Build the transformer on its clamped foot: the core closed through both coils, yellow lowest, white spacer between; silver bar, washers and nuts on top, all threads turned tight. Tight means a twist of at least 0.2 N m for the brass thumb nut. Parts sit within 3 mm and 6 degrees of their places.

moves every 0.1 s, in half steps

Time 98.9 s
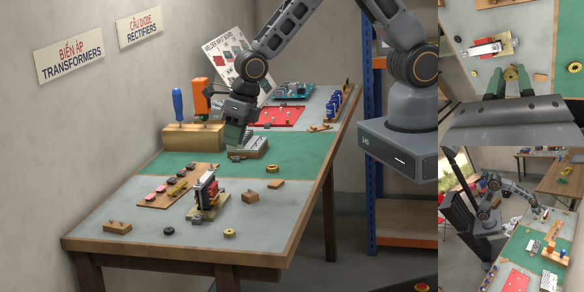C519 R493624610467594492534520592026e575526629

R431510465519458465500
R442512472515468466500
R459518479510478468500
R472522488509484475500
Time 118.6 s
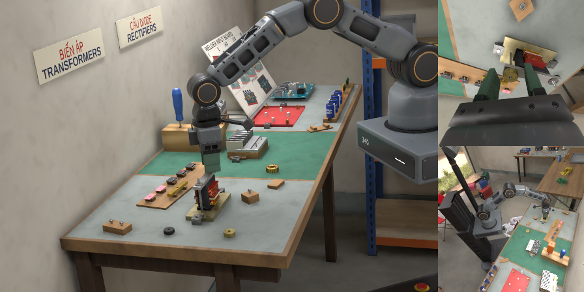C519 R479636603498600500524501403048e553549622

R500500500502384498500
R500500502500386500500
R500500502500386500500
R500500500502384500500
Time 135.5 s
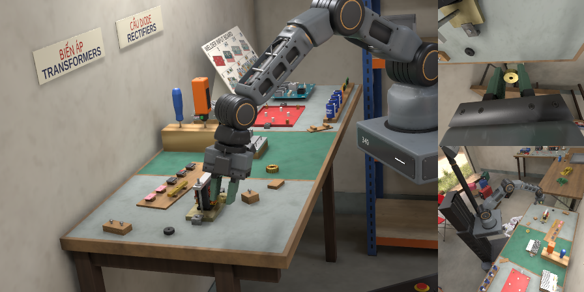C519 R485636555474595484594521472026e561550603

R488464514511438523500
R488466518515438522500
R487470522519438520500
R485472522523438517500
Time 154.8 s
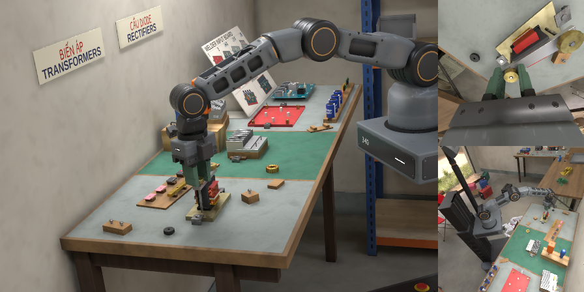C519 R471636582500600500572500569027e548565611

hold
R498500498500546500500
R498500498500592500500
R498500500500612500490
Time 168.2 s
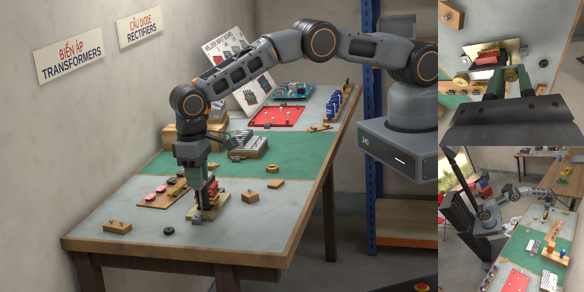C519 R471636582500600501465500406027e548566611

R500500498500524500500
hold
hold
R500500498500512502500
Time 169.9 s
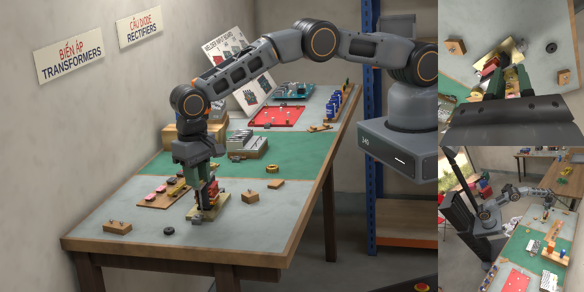C519 R471636582500600501430500428026e548566611

R500500500500550500500
R500500500500562500500
R500500500500562500500
R500500500500562502500
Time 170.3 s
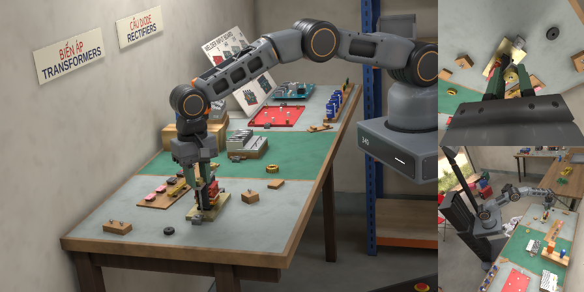C519 R471636582500600501408500460027e548566611

R500500500500560502514
R500500498500540500500
R498500500500520500500
R498500500
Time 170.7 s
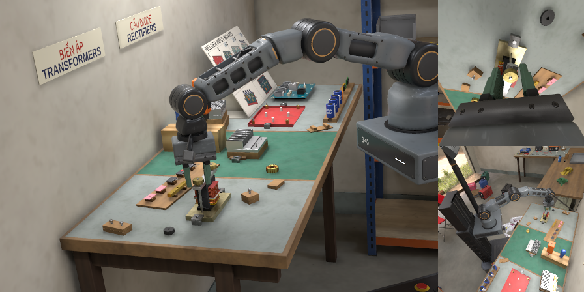C519 R471636582500600501401500488038e548566611

R500500500500502500500
hold
hold
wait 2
R500484502500480500500
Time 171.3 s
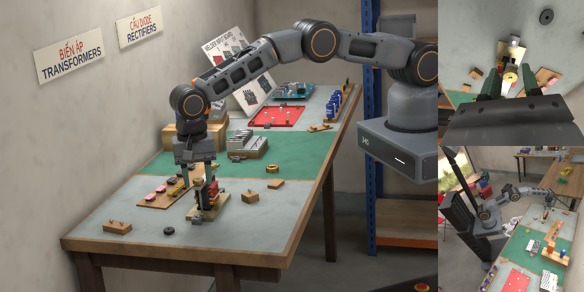C519 R471636582500600501401500488041e548566611

R501468504500458500500
R504462514500434500500
R507470523500418500500
R511478535500408498500
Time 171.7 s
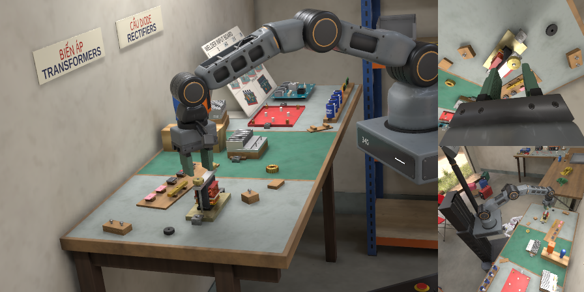C519 R472629585499600501419500441041e549561613

R514486543502406498500
R517492550502404500500
R517498552500404500500
R517502550500404498500
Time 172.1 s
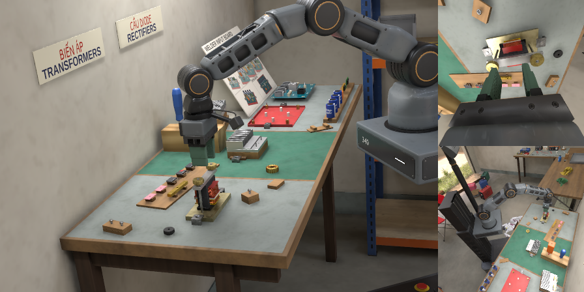C519 R476628596499600501475500403041e552552618

R515508548502404498500
R511514539502410500500
R508518529500420500500
R506524517500434498500
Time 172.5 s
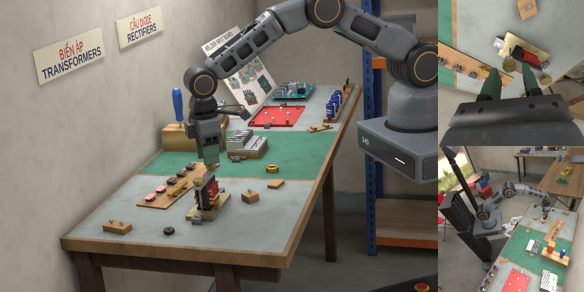C519 R478631603499600501536501407041e554548622

R503526510502446498500
R501524504502462500500
R500520500500476500476
R500512500500488500500
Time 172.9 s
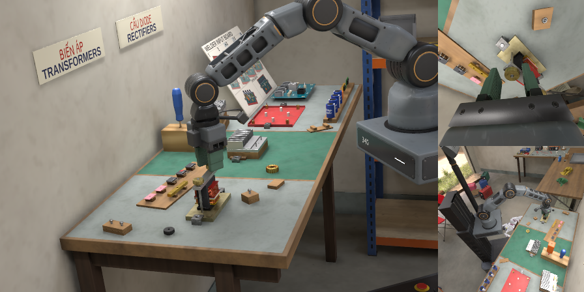C519 R478636604500600501558501419041e552550622

hold
hold
hold
hold
hold
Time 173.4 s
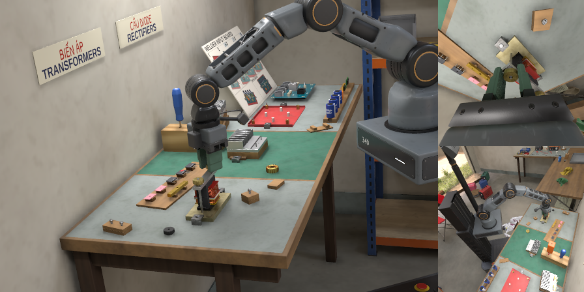C519 R479636603500600501559501419026e552550622

hold
R498498502500544502500
R496498503500588502500
R498498502500608502500
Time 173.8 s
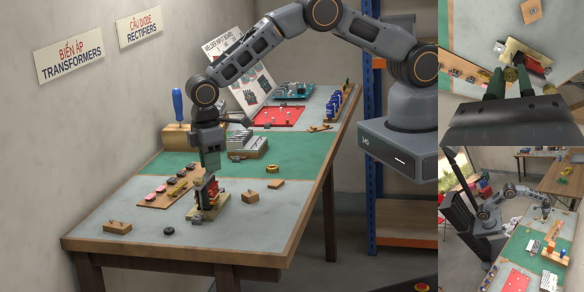C519 R479636603500600501524501403026e552550622

R498498502500608502500
R498498502500610502500
R498498502500606502500
R498498502500582502500
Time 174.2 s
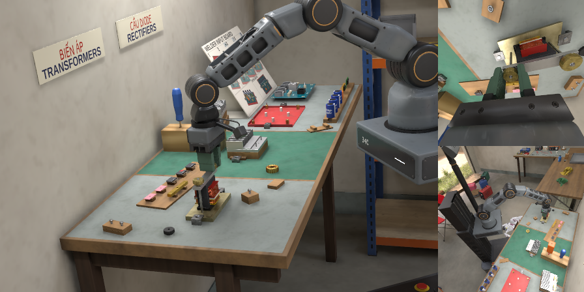C519 R478636604500600501451501413026e552550622

R498500500500554500500
R498500500500540500500
R500500500500496500500
hold
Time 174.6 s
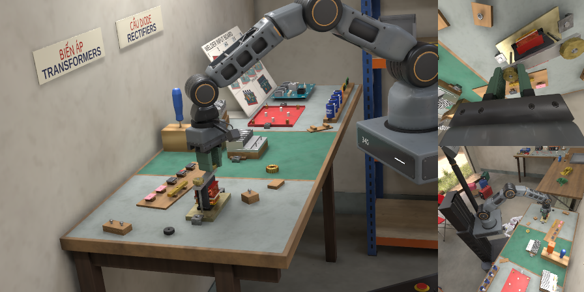C519 R478636604500600501441501420026e552550622

hold
hold
hold
R500500500500528500500
R500500500500556500500
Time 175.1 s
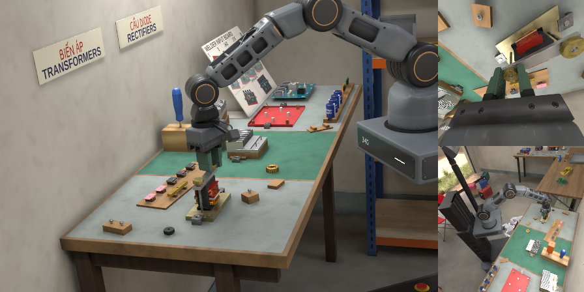C519 R478636604500600501432501427026e552550622

R500500500500572500500
R500500498500574502500
R500500498500574502500
R498500498500568502513
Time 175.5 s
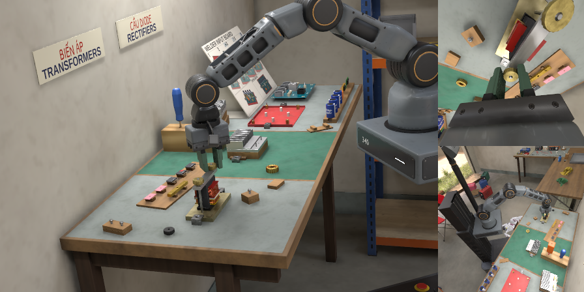C519 R479636604500600502404501471026e552550622

R498500498498546500500
R498500498498522500500
R498500498500508500500
hold
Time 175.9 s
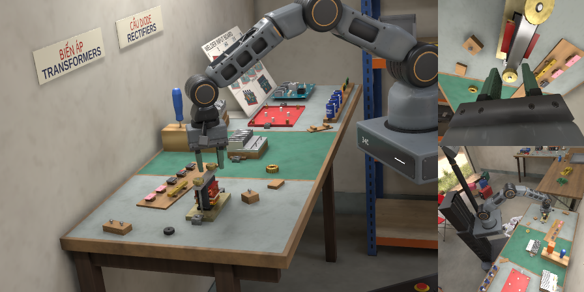C519 R478636604500600501401500486040e552550622

hold
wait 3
R500474500500500502500
R504446501499500506500
R523420507495500519500
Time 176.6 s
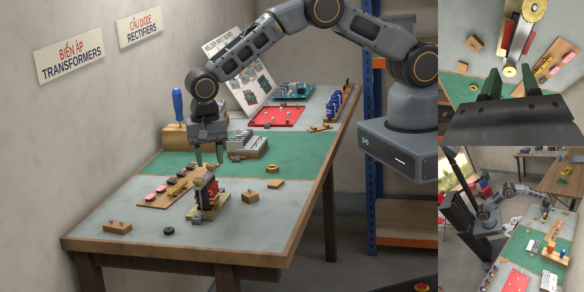C519 R479631604498600501401498486040e554547623

R546412514490500532540
R572416523487498540500
R588432526487498540500
R595454527490500532500
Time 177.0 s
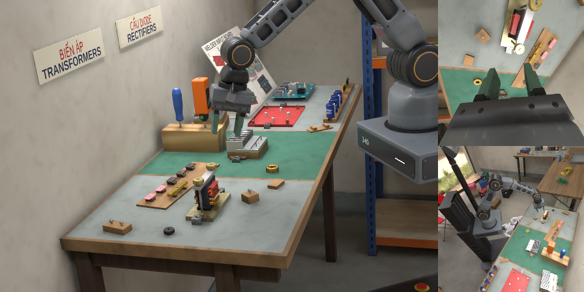C519 R492614608472596493405471486051e577525629

R590468526493500521500
R576478524495500511500
R561486520499500504500
R542492512
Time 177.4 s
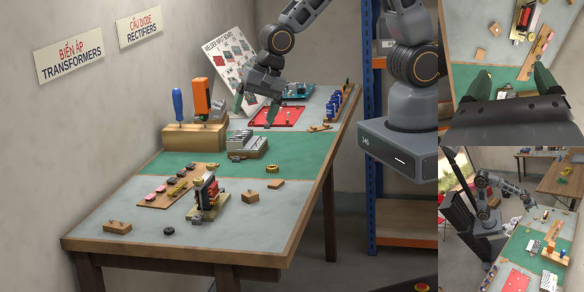C519 R507609612461592489409460488080e596517634

R527496506
R515498504
hold
hold
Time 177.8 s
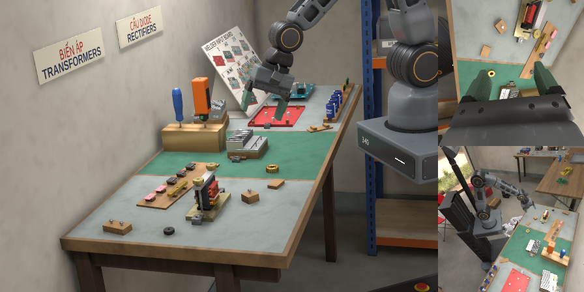C519 R512608613461592490409460487080e600516635

hold
hold
hold
hold
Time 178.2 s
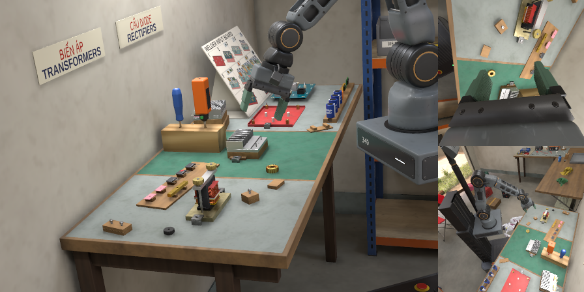C519 R512608613462592490409460487080e600516635

hold
hold
hold
hold
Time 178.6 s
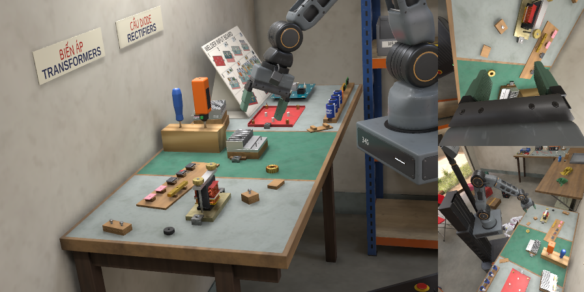C519 R512608613462592490409461487080e600516635

done
